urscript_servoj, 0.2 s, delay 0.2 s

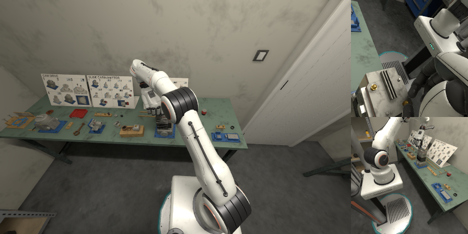R joints -35 47 56 -56 141 122, 554 312 1045, 5 5 -100, -78 -62 -7, 4, tips 24 48 155, 26 84 156, 9 62 96, -14 59 85, -31 57 76. Torso joints 571. Base. Head 3 49. Camera 20 162 1634, 65 3 -76, 5 -100 0
servoj([-0.6070, 0.8210, 0.9847, -0.9773, 2.4537, 2.1301])
rq_move(248)
set_thumb([0.024, 0.048, 0.155])
set_index([0.026, 0.084, 0.156])
set_middle([0.009, 0.062, 0.096])
set_ring([-0.014, 0.059, 0.085])
set_little([-0.031, 0.057, 0.076])
set_torso([0.571])
set_base([0.000, 0.000, 0.0000])
set_head([0.0530, 0.8625])

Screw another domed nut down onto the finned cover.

servoj([-0.7720, 0.7965, 1.1082, -1.3766, 2.3679, 1.5905])
rq_move(246)
set_index([0.025, 0.086, 0.156])
set_middle([0.009, 0.062, 0.103])
set_ring([-0.014, 0.057, 0.093])
set_little([-0.030, 0.056, 0.082])
set_base([0.000, 0.000, 0.0002])
